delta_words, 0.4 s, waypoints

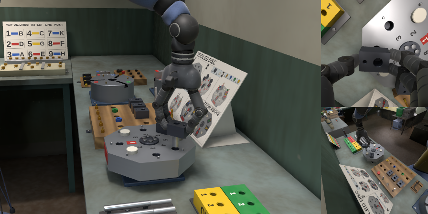R 62 382 951, -1 100 0, -86 -1 51, 47, tips 0 -36 176, 15 34 178, -15 34 178. Camera 1356, 1 33 94, 100 -3 0

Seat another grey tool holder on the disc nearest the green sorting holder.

R down 6 close 14t500537486i500471491m500471491
